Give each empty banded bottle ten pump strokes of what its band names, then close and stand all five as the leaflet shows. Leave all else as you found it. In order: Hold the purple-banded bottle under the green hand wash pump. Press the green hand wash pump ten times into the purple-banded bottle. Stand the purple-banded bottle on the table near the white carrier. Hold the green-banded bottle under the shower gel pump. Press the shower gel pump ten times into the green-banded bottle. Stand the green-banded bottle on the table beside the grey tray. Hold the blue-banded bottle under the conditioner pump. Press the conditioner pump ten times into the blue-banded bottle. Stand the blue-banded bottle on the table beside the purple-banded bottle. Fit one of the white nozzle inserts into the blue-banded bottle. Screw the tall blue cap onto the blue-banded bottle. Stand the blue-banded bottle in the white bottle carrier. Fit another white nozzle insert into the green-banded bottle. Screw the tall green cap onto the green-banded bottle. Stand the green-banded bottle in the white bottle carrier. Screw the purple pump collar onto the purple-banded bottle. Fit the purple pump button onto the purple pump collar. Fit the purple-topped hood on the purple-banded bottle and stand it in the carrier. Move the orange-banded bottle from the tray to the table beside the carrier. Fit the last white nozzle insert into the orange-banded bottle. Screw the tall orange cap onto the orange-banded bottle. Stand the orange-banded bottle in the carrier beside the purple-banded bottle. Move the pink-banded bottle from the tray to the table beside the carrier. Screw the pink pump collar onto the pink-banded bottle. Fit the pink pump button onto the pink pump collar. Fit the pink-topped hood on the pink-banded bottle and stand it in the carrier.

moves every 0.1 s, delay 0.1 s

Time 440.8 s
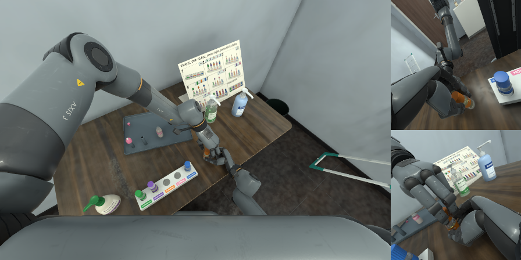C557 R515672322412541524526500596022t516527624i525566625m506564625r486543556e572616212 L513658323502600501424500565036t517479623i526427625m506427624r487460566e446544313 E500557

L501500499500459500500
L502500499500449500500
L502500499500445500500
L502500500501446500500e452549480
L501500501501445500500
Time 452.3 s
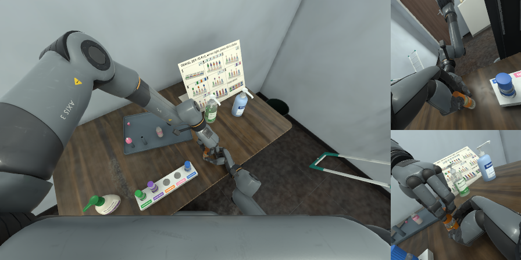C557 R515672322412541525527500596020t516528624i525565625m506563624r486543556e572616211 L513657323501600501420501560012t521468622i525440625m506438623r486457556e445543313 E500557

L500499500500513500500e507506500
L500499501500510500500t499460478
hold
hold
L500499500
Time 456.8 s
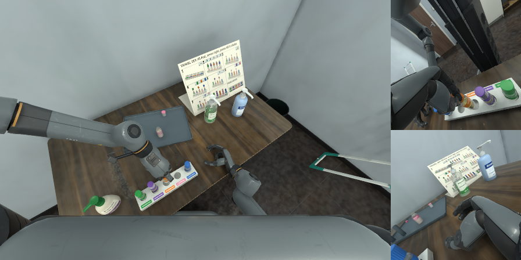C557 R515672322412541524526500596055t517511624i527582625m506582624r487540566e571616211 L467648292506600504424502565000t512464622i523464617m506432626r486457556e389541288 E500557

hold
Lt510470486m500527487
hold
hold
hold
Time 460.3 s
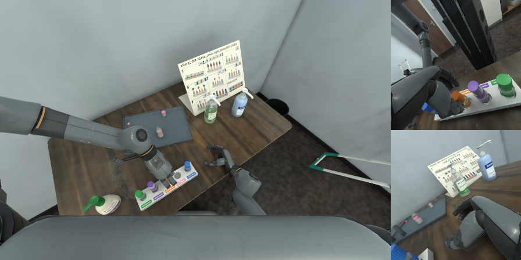C557 R515672322412541524526500596055t517511624i527582625m506582624r487540566e571616212 L467657292502600499424502565040t516478623i526423624m506421624r487460565e393548292 E500557

Lm500505500r500500501
hold
L500499500t500499500i500502500
L500492500t501497500m500501500
L500484500t502481495i499509498m500509497r500499498
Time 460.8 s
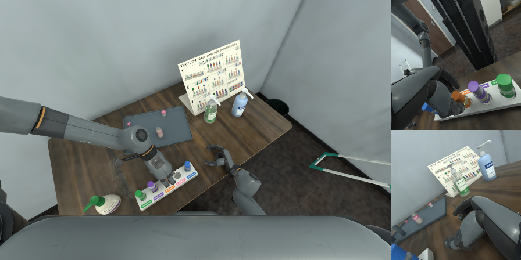C557 R515672322412541524526500596055t517511624i527582625m506582624r487540566e571616212 L467657292502600499424502565033t517478623i526428625m506428624r487460567e393548292 E500557

L500480501499498500500t500496500i500502500m500502500r500499500
L499481505499497500500t501485496i499509498m500508498r500500498
L496488517500496500500t499509502i500496501m500497502r500500501
L494497529500496499500
L491502545500494499500
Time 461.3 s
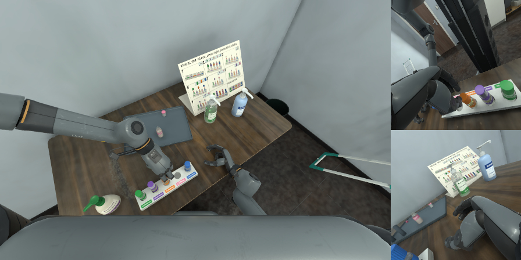C557 R515672322412541524526500596055t517511624i527582625m506582624r487540566e571616212 L466648296502600499422502562013t518465621i525436623m506435623r487460565e391542290 E500557

L488503557500492499500
L487503563500491499500e509510511
L487504563501491499500e513510512
L487503563501491499500
L487502563501491499500
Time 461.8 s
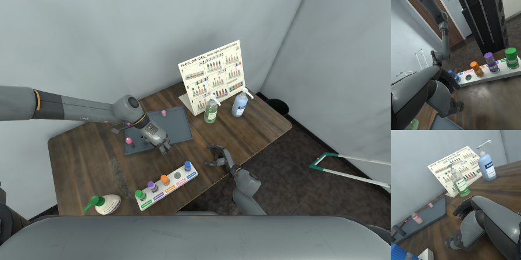C557 R515672322412541524526500596055t517511624i527582625m506582624r487540566e572616211 L460649326504600499413505550028t517475623i526430625m506430625r487459567e395546294 E500557

L487503558501491499500
L489503553502492499500
L492502538501494500500
L496501523501496501500
L498501510
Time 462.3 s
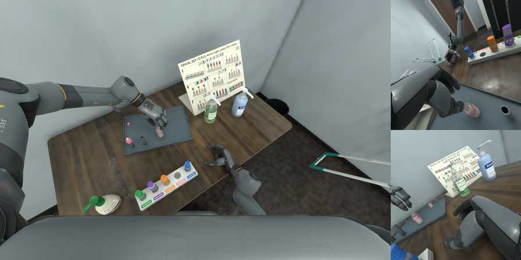C557 R515672322412541524526500596055t517511624i527582625m506582624r487540566e572616211 L454650356507600500407507536029t517475623i526430625m506430625r487459567e405556301 E500557

hold
hold
hold
hold
hold
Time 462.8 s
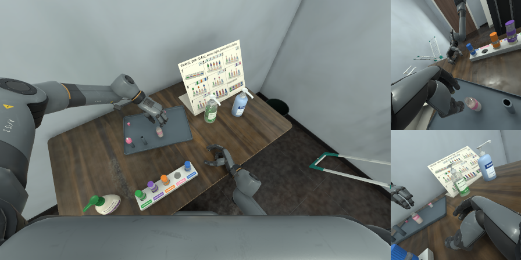C557 R515672322412541524526500596055t517511624i527582625m506582624r487540566e572616212 L454651359506600501406505535029t517475623i526430625m506430625r487459567e407558302 E500557

hold
hold
L496505498
L493511497
L494515497
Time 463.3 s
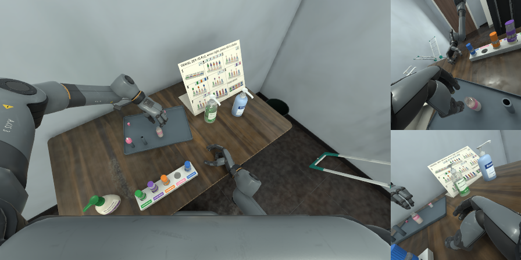C557 R515672322412541524526500596055t517511624i527582625m506582624r487540566e572616212 L453651358506600501406505535029t517475623i526430625m506430625r487459567e406558301 E500557

L497517497
L499516498
L500511500
L500506500
hold
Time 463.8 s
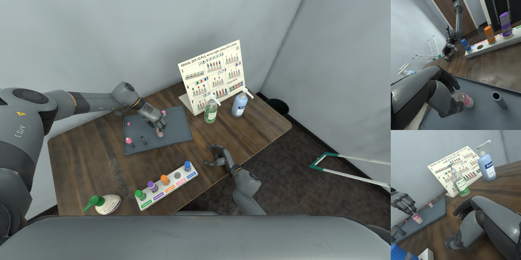C557 R515672322412541524526500596055t517511624i527582625m506582624r487540566e572616211 L451659357506600501406505535029t517475623i526430625m506430625r487459567e408564301 E500557

hold
Lt500497500i500502500m500503500
Lt500495500i500505500m500505500
Lm500506500
Lt500496500i500505500m500506500
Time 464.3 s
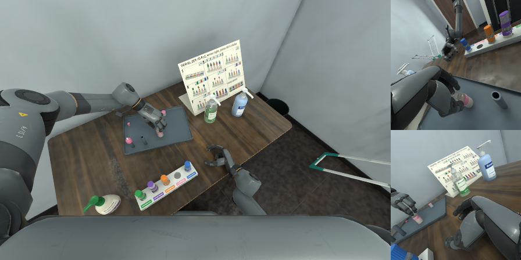C557 R515672322412541524526500596055t517511624i527582625m506582624r487540566e572616212 L451660357506600501406505535024t517473623i525432625m506433625r487459567e408564301 E500557

Lt500497500i500505500m500506500
Lt500497500i500505500m500506500
Lt500497500i500505500m500506500
Lt500501500i500505500m500501499
Lt500497499i500502499m500502498
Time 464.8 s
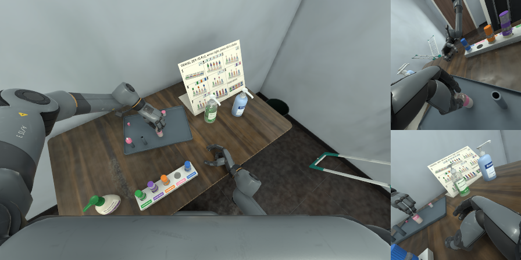C557 R515672322412541524526500596055t517511624i527582625m506582624r487540566e572616212 L451660357506600501406505535012t517469624i525439625m506441625r487459567e408564301 E500557

Lt501488497i500504498m500505497r500500498
Lt502484496i500504498m500506498r500500497
Lt502486496i500505498m500506498
Li499507498m500507497r500500497
Lt501488496r500500497
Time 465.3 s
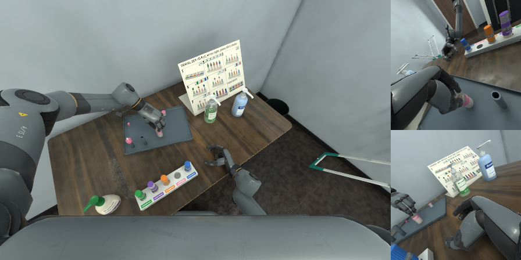C557 R515672322412541524526500596055t517511624i527582625m506582624r487540566e572616211 L451660357506600501406505535010t517467623i525440625m506442625r487459564e408564301 E500557

Lm500507497r500500497
hold
Lr500500497
hold
hold
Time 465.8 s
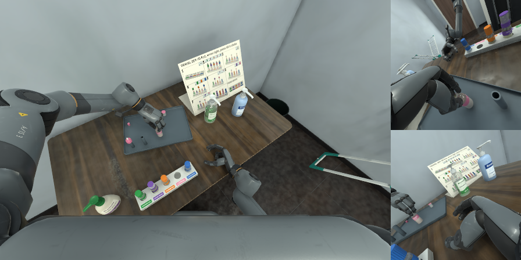C557 R515672322412541524526500596055t517511624i527582625m506582624r487540566e572616212 L451660357506600501406505535009t517467623i525440625m506443624r487459560e408564301 E500557

L500491500r500499498
L502484499
L507483496
L515487491r500499499
L531491484e498486502
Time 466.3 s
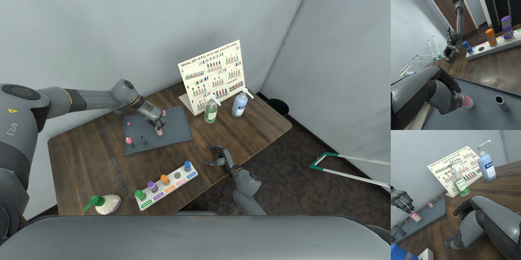C557 R515672322412541524526500596055t517511624i527582625m506582624r487540566e572616211 L453655356506600501406505535009t517467623i525440625m506443624r487458557e406560300 E500557

L544494476e501487504
L553495472e503489503
L557495469500500499500t501486495i499508497e508493507
L559494468t501485495i499509497m500507497
L559494468t502483495i499510497m500508497
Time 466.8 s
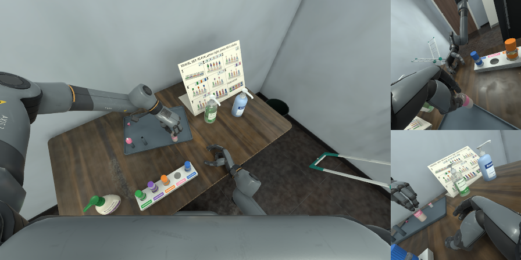C557 R515672322412541524526500596055t517511624i527582625m506582624r487540566e571616212 L477652343506600501406505535009t517467623i525440625m506443624r486458556e407553302 E500557

L557495469t502482494i499510496m500509496
L556495470
L547496475
L534499481
L520509488
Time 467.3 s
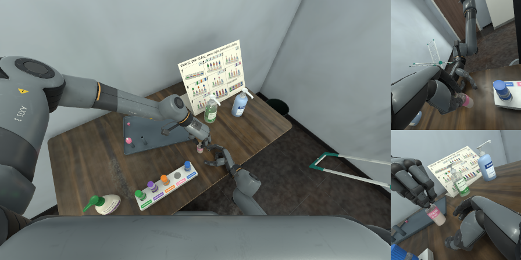C557 R515672322412541524526500596055t517511624i527582625m506582624r487540566e571616212 L507649327506600501406505535009t516467623i525440624m506443625r486458556e419551308 E500557

L509519494
L503523498
L500522500
L500517500
L500511500
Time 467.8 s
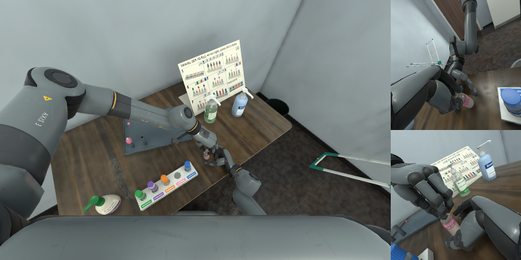C557 R515672322412541524526500596055t517511624i527582625m506582624r487540566e572616211 L513658323507600500406506535009t516467623i525441624m506443625r486458556e424559309 E500557

L500505500
hold
hold
hold
hold
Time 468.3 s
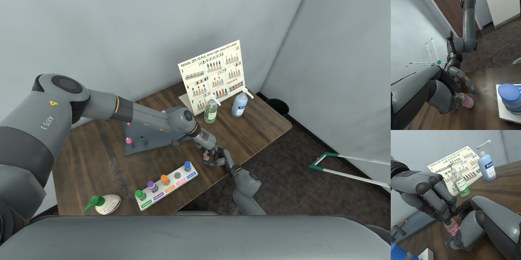C557 R515672322412541524526500596055t517511624i527582625m506582624r487540566e572616212 L513661323507600501406506535009t516467623i525441624m506443624r486458556e425561309 E500557

hold
Lt502487496i499507498m500506498
Lt501496499i500502499m500502499
Lt500501500i500499500m500499500
Lt500501500i500499500m500499500
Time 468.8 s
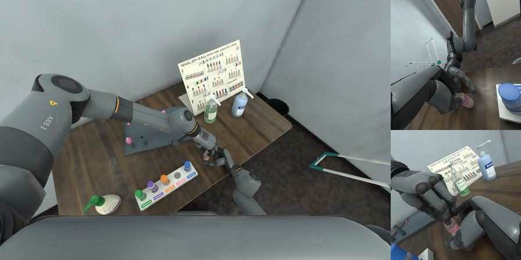C557 R515672322412541524526500596055t517511624i527582625m506582624r487540566e572616212 L513661323507600501406506535010t517467623i525440624m506442625r486458556e425561309 E500557

Lt500502500i500498500m500498500
Lt500502500i500498500m500498500
Lt500506500i501494500m500492499r500501502
Lt500507500i501493500m500490499r500501505
Lt500504500m500492500r500502508
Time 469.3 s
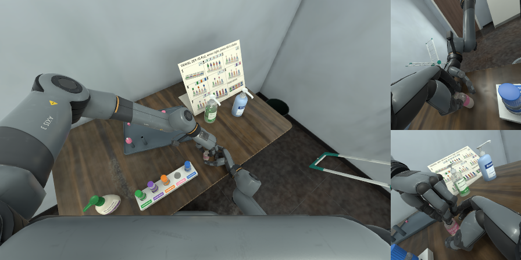C557 R515672322412541524526500596055t517511624i527582625m506582624r487540566e572616212 L513661323507600501406506535018t516471623i525436624m506438625r487458557e425561309 E500557

Lt500502500
L500498500t500502500i500497500m500498500r500501505
L500491500t500504500i500496500m500497500
L499485500m500497500r500500502
L498482500500499500500
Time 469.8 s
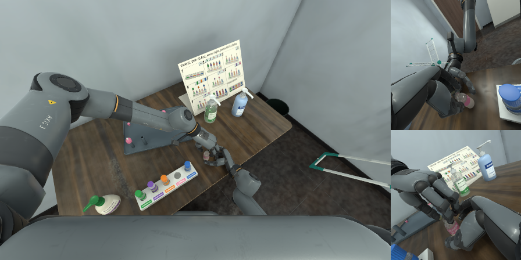C557 R515672322412541524526500596055t517511624i527582625m506582624r487540566e572616211 L513659323507600501406506535032t516477623i526429624m506429624r487460566e424560309 E500557

L493483501500497501500
L481489503500496501500
L466495506499494501500
L451498509499492501500
L441498510499491501500
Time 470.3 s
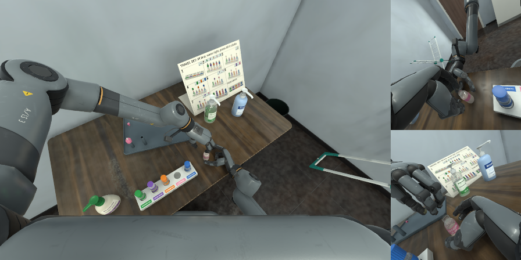C557 R515672322412541524526500596055t517511624i527582625m506582624r487540566e571616212 L504652325505600501404505529036t516479623i526427624m506427625r487460567e416552307 E500557

L437498511499491501500
L437498511500491501500
L437498511499490501500
L438498512499490501500
L437498512499491501500
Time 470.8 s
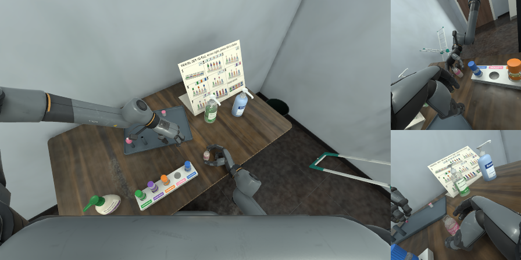C557 R515672322412541524526500596055t517511624i527582625m506582624r487540566e572616212 L470651331504600501401504511036t516479623i526427624m506427625r487460567e394548293 E500557

L437498511499491502500
L437497512499490502500
L438498512500490502500
L443498510500491501500
L449498509499493501500
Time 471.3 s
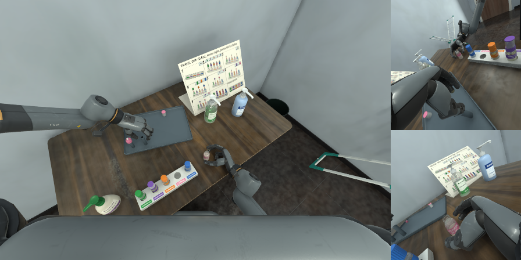C557 R515672322412541524526500596055t517511624i527582625m506582624r487540566e572616212 L435650338501600501400501492036t516479623i526427624m506427625r487460567e383545280 E500557

L463499507499495501500e497497495
L479499504500496501500
L491499502
hold
hold
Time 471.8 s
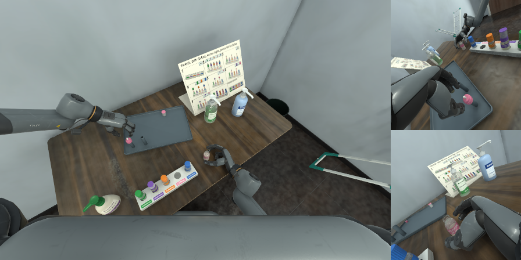C557 R515672322412541524526500596055t517511624i527582625m506582624r487540566e572616211 L418649342500600500401500483036t516479623i526427624m506427625r487460567e381545276 E500557

hold
hold
hold
hold
hold
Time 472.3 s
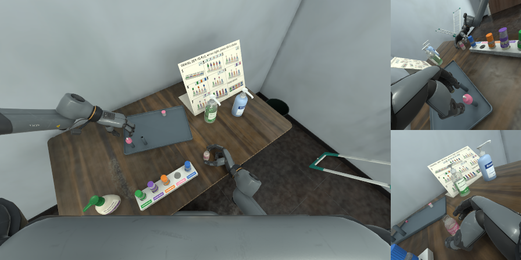C557 R515672322412541524526500596055t517511624i527582625m506582624r487540566e572616211 L418649342500600500401500483036t516479623i526427624m506427625r487460567e381545276 E500557

hold
L502504497
L503510493
L503519494
L501525498
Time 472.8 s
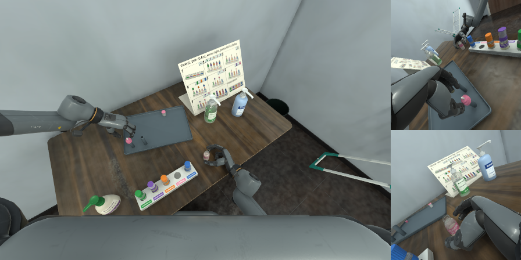C557 R515672322412541524526500596055t517511624i527582625m506582624r487540566e572616211 L419651340500600500401500483036t516479623i526427624m506427625r487460567e381545276 E500557

L500521500
L500514501
L500507500
hold
hold
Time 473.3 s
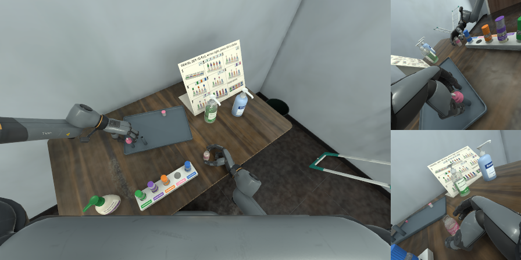C557 R515672322412541524526500596055t517511624i527582625m506582624r487540566e572616211 L419660340500600500401500483036t516479623i526427624m506427625r487460567e382552278 E500557

Lt500497500i500502500m500503500
Lt500495500i500504500m500505500
Li500504500m500505500
L500500500t500496500i500504500m500505500
Lt500497500i500504500m500505500
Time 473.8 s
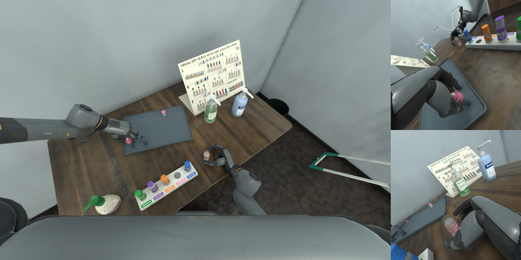C557 R515672322412541524526500596055t517511624i527582625m506582624r487540566e572616211 L419660340500600500401500483028t516475623i526430624m506431625r487460567e382552278 E500557

Lt500497500i500504500m500505500
Lt500497500i500504500m500505500
Lt500501500i500504500m500500499
Li500505500m500499499
Li500505500m500499500
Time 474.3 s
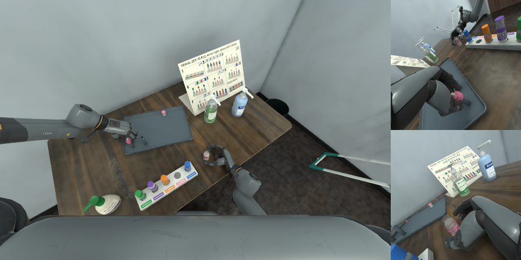C557 R515672322412541524526500596055t517511624i527582625m506582624r487540566e572616212 L419660340500600500401500483021t517473624i525436625m506436625r487460567e382552278 E500557

Lt501491498i500502499m500504499
Lt502480495i500506498m500509497r500500497
hold
Lt502481495i499509497m500509497r500500497
Lt502479493i499511496m500511496r500500497
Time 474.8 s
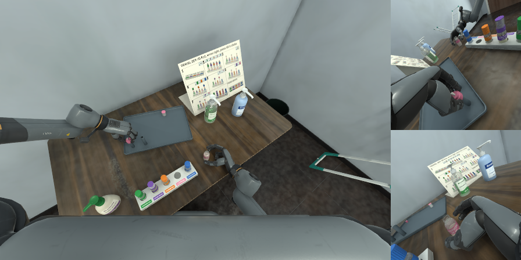C557 R515672322412541524526500596055t517511624i527582625m506582624r487540566e572616211 L419660340500600500401500483017t517471623i525437625m506437624r487460564e382552278 E500557

Lt502477492i499512495m500512495r500500497
Lr500500497
Lr500500497
Li499511496
Lr500499498
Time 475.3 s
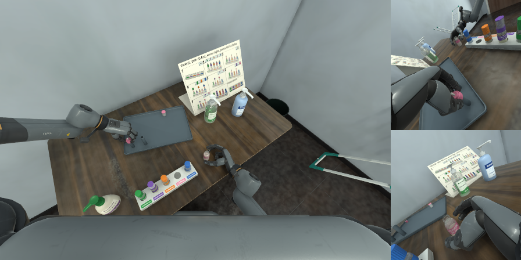C557 R515672322412541524526500596055t517511624i527582625m506582624r487540566e572616212 L419660340500600500401500483016t517470623i525438624m506437624r487460560e382552278 E500557

L500500500
hold
L500496500r500499499
L500488500
L500474500
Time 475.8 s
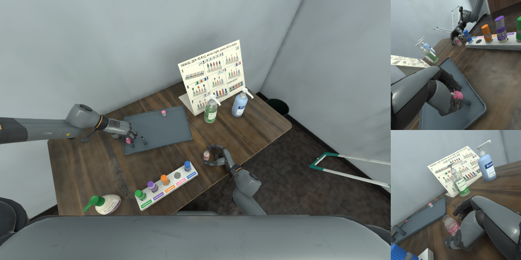C557 R515672322412541524526500596055t517511624i527582625m506582624r487540566e572616211 L419660340500600500401500483016t517470623i525438624m506437624r487459558e382551278 E500557

L500460500
L501457500t502476491i499512496m500512494r500499499
L502465500t503473489i499514495m500514493
L508478499499498500500t504469487i499515494m500516492
L520490497499497500500t503471488i499515495m500515493
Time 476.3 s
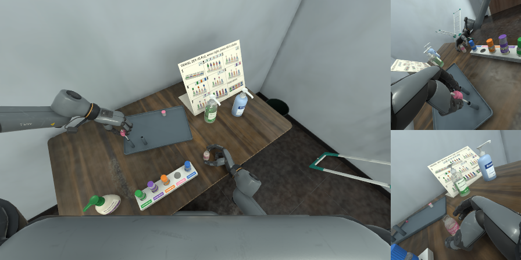C557 R515672322412541524526500596055t517511624i527582625m506582624r487540566e572616212 L419641340500600501401500483016t517470623i525438624m506437624r486457556e379540273 E500557

L535497495500496500500t502478492i499511496m500512495
L550499492500495499500e505495509
L560499490500495499500
L565499490500494500500t502476491i499512496
L564499490500493500500t503473489i499514495m500514493
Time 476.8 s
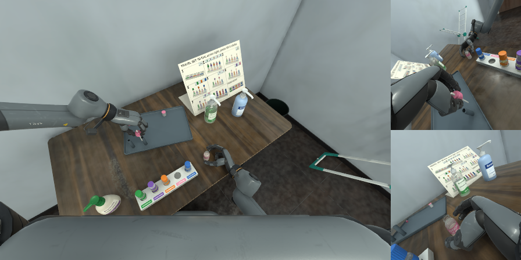C557 R515672322412541524526500596055t517511624i527582625m506582624r487540566e571616212 L441639336500600500403500475016t517470623i525438624m506437624r486457556e381537275 E500557

L564498490501494500500t503470487i499516494m500516492
L564498490501494500500t504468486
L565498490500494500500
L564498490500494500500t504469487m500517492
L564498490500494500500
